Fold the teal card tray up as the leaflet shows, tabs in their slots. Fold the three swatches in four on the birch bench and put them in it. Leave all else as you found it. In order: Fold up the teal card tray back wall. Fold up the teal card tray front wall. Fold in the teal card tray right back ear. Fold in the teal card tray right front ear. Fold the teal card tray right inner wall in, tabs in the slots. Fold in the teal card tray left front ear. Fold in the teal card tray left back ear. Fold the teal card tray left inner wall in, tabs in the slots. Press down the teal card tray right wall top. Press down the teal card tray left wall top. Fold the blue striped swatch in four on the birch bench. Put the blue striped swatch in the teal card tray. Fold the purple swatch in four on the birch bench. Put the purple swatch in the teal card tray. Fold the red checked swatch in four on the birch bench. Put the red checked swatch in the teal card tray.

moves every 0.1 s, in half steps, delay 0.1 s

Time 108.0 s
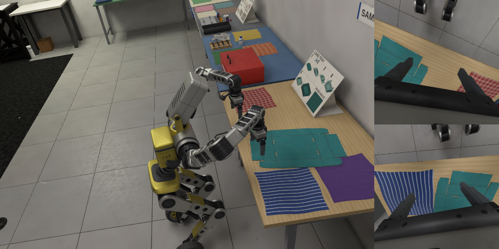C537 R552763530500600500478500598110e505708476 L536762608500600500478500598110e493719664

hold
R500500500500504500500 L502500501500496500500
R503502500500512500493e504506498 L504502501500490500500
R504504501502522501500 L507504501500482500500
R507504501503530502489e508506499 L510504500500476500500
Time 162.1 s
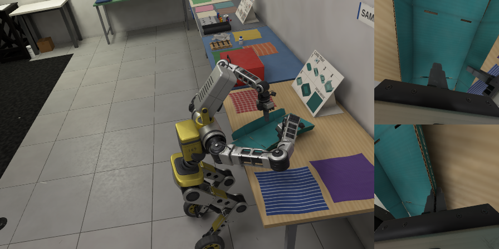C537 R593794569480593532549537421002e569747491 L580778606509598481541479411000e525713669

R526500506500472500500 L482484519497508500500
R525500507500472500500 L475488518496514499500e474500526
R524500511500472500500 L468490518494518498500
R521500512500472500500 L463492521494520498500
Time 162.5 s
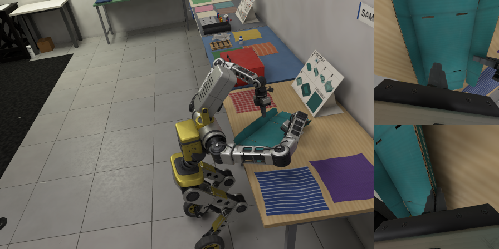C537 R599794571473593527565538434002e573748499 L575774610508597478534477409000e520713675

R520500513501472498500 L458494520494520498500
R518500512501472498500 L455494521494520498500
R518500512498474499500 L454496522494520501500
R518502517498474499500 L454498522494520501500
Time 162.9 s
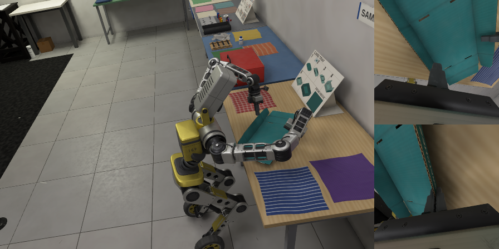C537 R603794574468593521578538450002e576748508 L566773615506596472519472406000e513717684

R515502517500472500500 L457498522496516499500
R512500517500472500500 L460500522497510500500
R511500519500472500500 L461502523
R509500520500472500500 L462502526
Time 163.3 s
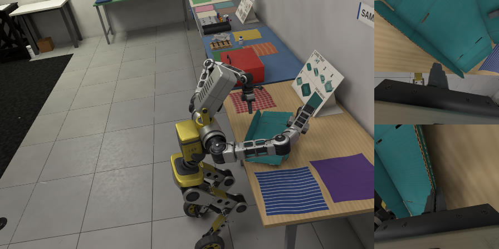C537 R606794578465593513587538467002e577749519 L556773620503595469509469405000e505721691

R508500519500472497500 L463504527
R505502519500472497500 L463506527
R503504522500472497500 L464506525
R500504523500472497500 L466508527500500500500
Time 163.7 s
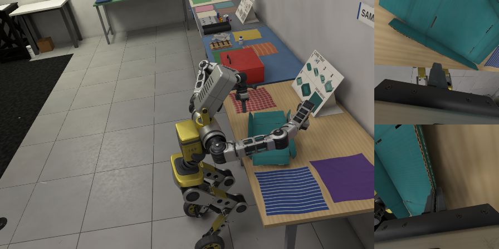C537 R608794582463593505592537487002e577749529 L548774626503595469510469405000e497725696

R499506520500474497500 L465510528e458520520
R498512519501476493500 L465512528
R498516516500478487500 L466510527
R495514509501486486500 L473510522
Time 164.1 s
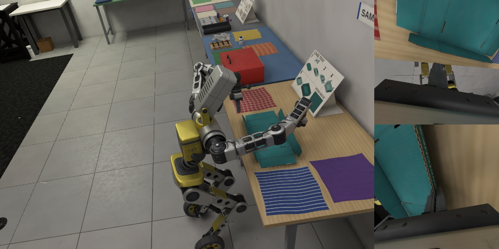C537 R607796587467594498594533505002e577749534 L540776632503595469510469405000e488731701

R498512503502494488500e499490479 L480508515
R498506499501498493500 L489504507
hold
hold
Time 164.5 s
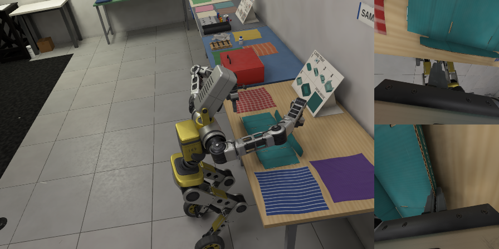C537 R607798587474597497596526510002e577748532 L537777634503595469510469405000e485734702

hold
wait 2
R497500500 L500498500
hold
hold
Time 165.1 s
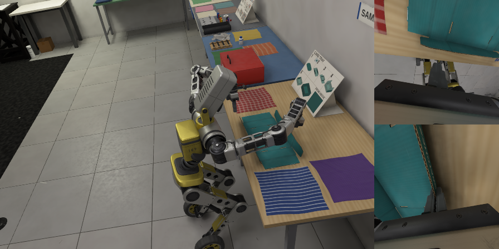C537 R606798587474597497596526510002e577748531 L537777634503595469510469405000e485733702

hold
R500502500 L500520497
R500504500 L500538497
L501544496
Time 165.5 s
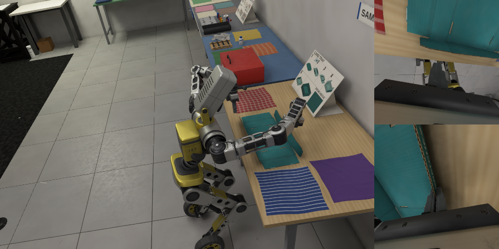C537 R606798587474597497596526510002e577748531 L537781634503595469510469405000e486735703

L501544496
L501544496
L501542496
L507536501
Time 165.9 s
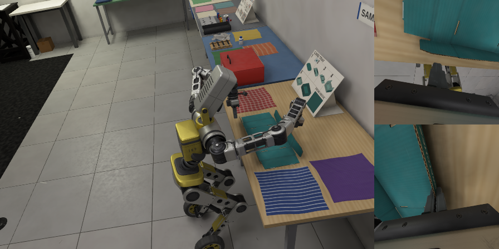C537 R606798587474597497596526510002e577748531 L537791633503595469510469405000e487737703

L512530507
L526520513e510496497
L537508514
L547500512
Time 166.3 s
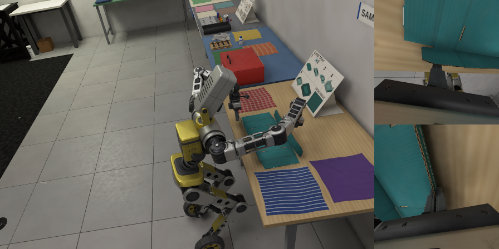C537 R606798587474597497596526510002e577748531 L542795635503595469510469405000e490737703

L553498504
L555494492
L552494483
L547494473
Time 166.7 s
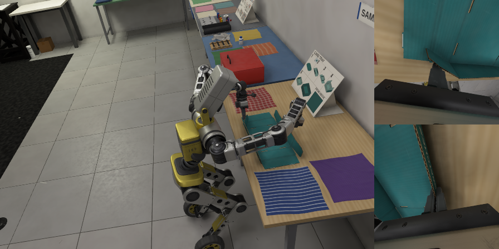C537 R606798587474597497596526510002e577748531 L554794634503595469510469405000e500733699

L542494467
L535496459
L526496454e543476468
L516498451e538476469
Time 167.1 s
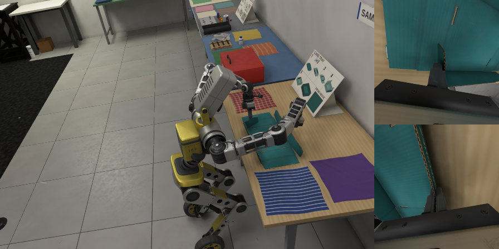C537 R606798587474597497596526510002e577748531 L561793625503595469510469405000e510729693

L507498452
L501500457
L496502463
L493502474
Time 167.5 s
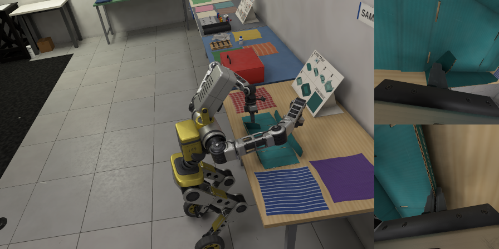C537 R606798587474597497596526510002e577747531 L562793616503595469510469405000e516725688

L496500486
L504498511
L508498535
L503498551
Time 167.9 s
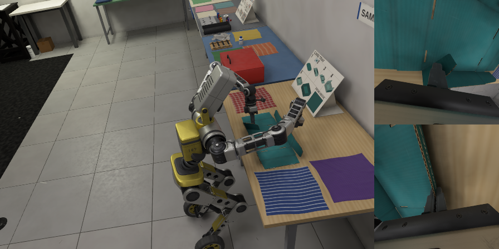C537 R606798587474597497596526510002e577747531 L562793618503595469510469405000e515726689

L494498559
L484496559
L475496551
L473496537
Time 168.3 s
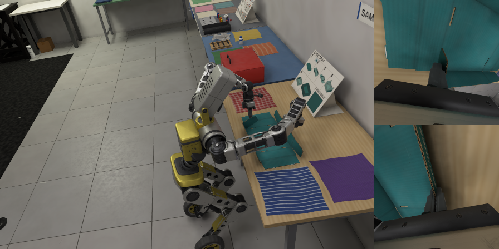C537 R606798587474597497596526510002e577747531 L559792630503595469509469405000e505731696

L477496525e469504514
L487498513
hold
hold
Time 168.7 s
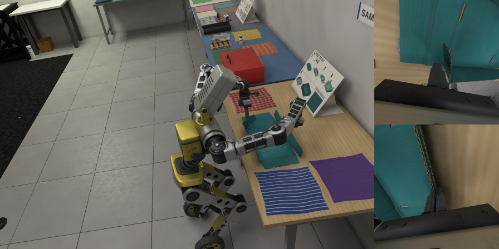C537 R606798587474597497596526510002e577747531 L556792633503595469509469405000e501731699

hold
L529494515
L559488529
L570488528
L571488520
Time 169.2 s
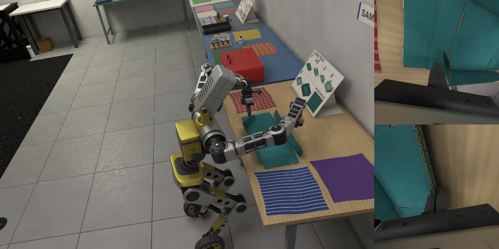C537 R606798587474597497596526510002e577747531 L564790637503595469510469405000e506731697

L574486513
L575486509e549488467
L576488504
L577490503
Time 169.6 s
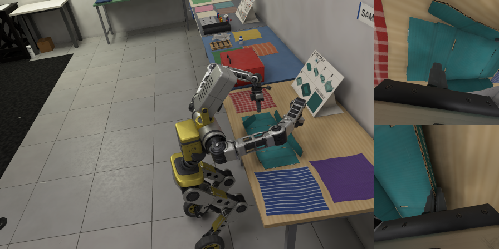C537 R606798587474597497596526510002e577748531 L580787640503595469510469405000e516729690

L577494503
L577496503
L578500501
L577504500
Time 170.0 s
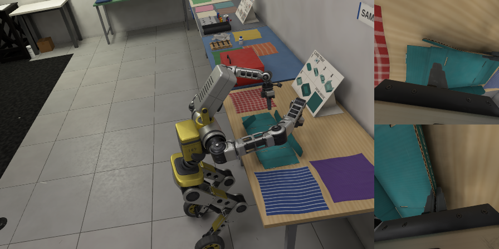C537 R606798587474597497596526510002e577748531 L597785641502595469510469405000e529732681

L572514499
L564526497
L535536497
L503540500
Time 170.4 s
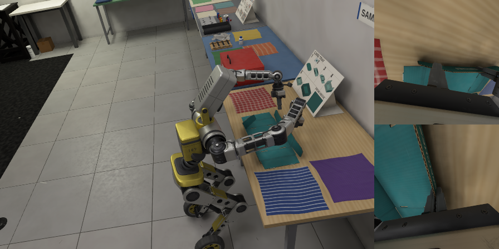C537 R606798587474597497596526510002e577747531 L611789640502595469509469405000e539738671

L481532505
L470520509
L461508507e467484535
L453502504
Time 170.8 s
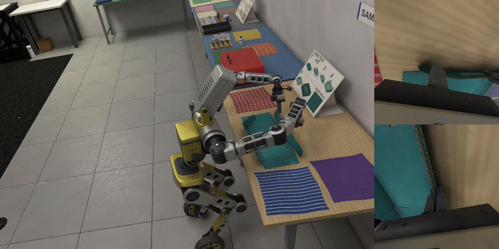C537 R606798587474597497596526510002e577747531 L607795641503595469509469405000e534737678

L450498496
L449498487
L453496475
L458496466
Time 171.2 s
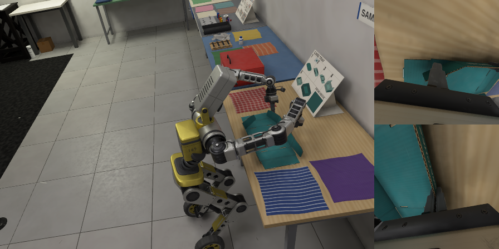C537 R606798587474597497596526510002e577747531 L596795639503595469510469405000e527734684

L464496459
L473498453
L483500448
L492498445
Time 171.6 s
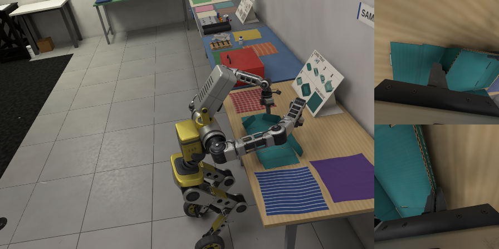C537 R606798587474597497596526511002e577747531 L589794630503595469510469405000e526731683

L501498450
L511500455e522490469
L516502461
L515502468
